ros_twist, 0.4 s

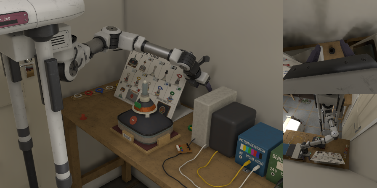R 877 -172 936, 64 4 -77, 8 -100 1, 64. Base. Camera -332 -1087 1635, 60 67 -44, 75 -67 0

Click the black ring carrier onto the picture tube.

twist: {linear: {x: 0.002, y: 0.005, z: -0.042}, angular: {x: 0.00, y: 0.00, z: 0.06}}
gripper: {position: 0.064}
cmd_vel: {linear: {x: 0.000, y: 0.000}, angular: {z: 0.000}}
